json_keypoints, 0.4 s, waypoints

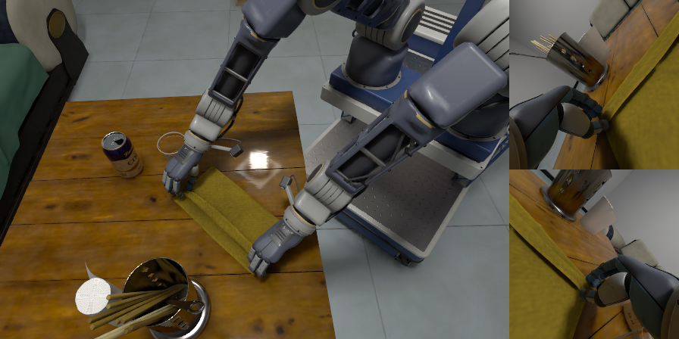R 779 -278 589, 22 0 -98, 97 -2 22, 15, tips 12 25 105, 17 53 105, 3 53 105, -11 53 102. L 784 -27 589, 27 -5 -96, -95 15 -27, 15, tips 12 -25 104, 18 -53 105, 3 -53 105, -11 -53 102. Camera 940 115 1217, -41 -40 -82, -67 74 -2
{"right": {"points": [752.7, -278.5, 705.5, 762.4, -277.9, 584.7, 796.2, -278.6, 592.4], "thumb": [12.5, 25.4, 104.8], "index": [17.4, 52.5, 105.3], "middle": [3.4, 52.9, 105.0], "ring": [-10.8, 52.9, 101.7]}, "left": {"points": [751.7, -21.0, 704.6, 767.6, -24.2, 584.4, 800.8, -29.3, 594.0], "thumb": [12.3, -25.5, 104.3], "index": [17.7, -52.7, 105.5], "middle": [3.0, -53.2, 105.0], "ring": [-10.5, -53.4, 102.4]}}

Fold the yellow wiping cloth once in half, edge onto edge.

{"right": {"points": [777.7, -279.2, 706.4, 787.5, -278.7, 585.6, 821.6, -279.4, 593.4], "thumb": [12.5, 25.6, 104.8], "index": [17.1, 53.1, 105.1], "middle": [3.3, 53.5, 104.9], "ring": [-10.8, 53.0, 101.6]}, "left": {"points": [775.8, -22.3, 705.5, 792.0, -24.5, 585.4, 825.3, -29.7, 595.0], "thumb": [12.2, -25.1, 104.3], "middle": [3.0, -53.6, 105.1], "ring": [-10.3, -53.6, 102.4]}}
